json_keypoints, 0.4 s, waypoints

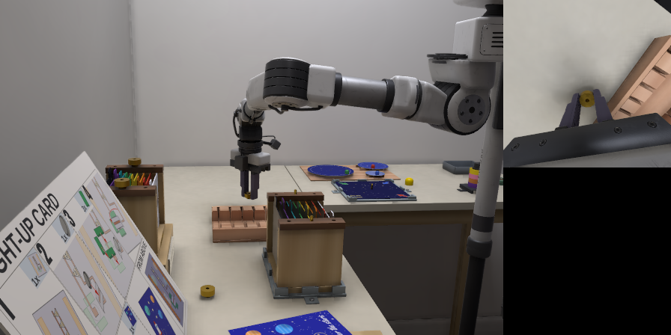R 719 -209 50, 0 -1 -100, -84 54 -1, 25. Base. Camera 455 1110 454, 19 -95 -24, -98 -19 1
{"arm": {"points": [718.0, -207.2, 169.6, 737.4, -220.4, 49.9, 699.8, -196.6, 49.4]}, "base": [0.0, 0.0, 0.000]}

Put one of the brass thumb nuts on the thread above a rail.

{"arm": {"points": [655.7, -91.5, 260.5, 665.5, -94.6, 140.5, 646.3, -88.0, 140.5]}}
